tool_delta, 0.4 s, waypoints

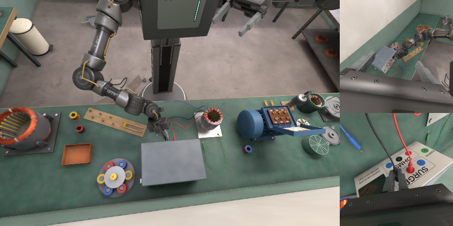R 49 831 225, 43 78 -45, 89 -44 9, 11. L 222 321 469, -65 50 -57, -49 29 82, 110. Base. Camera 946, 8 91 41, 100 -9 0

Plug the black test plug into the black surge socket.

R478501512500500500489 L500500500 B500500500
